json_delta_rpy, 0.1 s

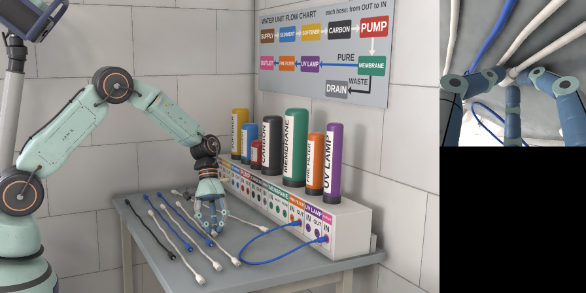R 485 -100 17, -8 -46 -88, 99 6 -12, 15, tips 0 -18 147, 10 7 145, -14 8 147. Base. Camera 4 -1270 523, 39 90 -20, 92 -39 0

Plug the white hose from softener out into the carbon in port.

{"arm": {"grip": 0.09, "index": {"index_x": 1.8, "index_y": 1.3, "index_z": -0.1}, "middle": {"middle_x": 1.4, "middle_y": -0.8, "middle_z": -0.4}}}
